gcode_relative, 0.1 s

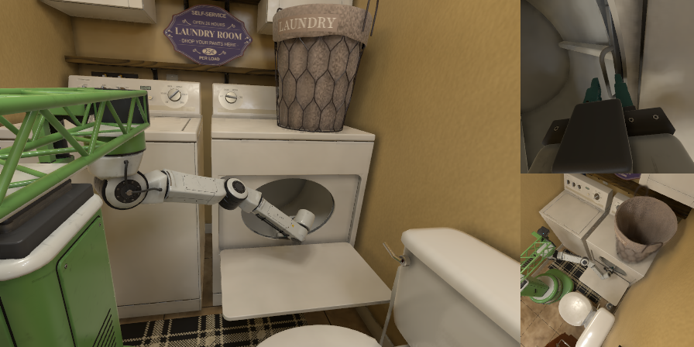R 694 -607 418, 72 9 -68, -69 0 -73, 28. Camera -379 -248 1089, 93 -18 -31, -18 -98 5

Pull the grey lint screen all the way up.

G91 G1 X1.2 Y0.3 Z-1.6
